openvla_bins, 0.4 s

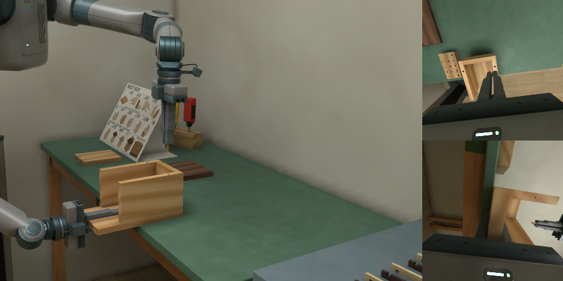R -266 223 1494, 85 -11 52, 3 -97 -25, 18. L -125 -3 1457, -4 97 26, 55 24 -80, 6. Base. Camera 599, 3 -97 -25

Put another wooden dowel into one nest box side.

128 128 128 128 128 128 0 128 145 129 128 128 128 0 128 128 128
